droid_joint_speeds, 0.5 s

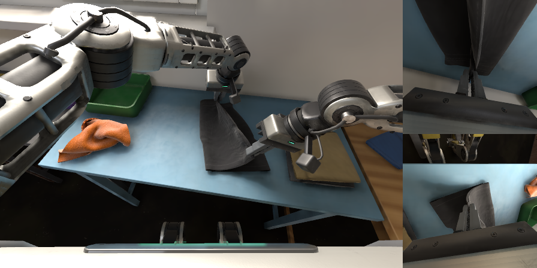R joints 88 68 -104 135 -94 52 -115, 314 -137 868, 6 46 -88, -3 89 46, 3. L joints 92 -12 -115 51 88 -67 68, 563 -64 840, 32 9 -94, -3 100 8, 8. Torso joints 366. Base. Head 0 54. Camera 113 0 1229, 58 0 -81, 0 -100 0

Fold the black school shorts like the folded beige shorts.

[-0.24, 0.23, -0.09, -0.18, 0.13, -0.29, -0.57, 0.95, -0.14, -0.18, -0.03, -0.28, -0.05, 0.00, -0.05, 0.94, 0.000, 0.000, 0.000, 0.000, 0.00, 0.00]
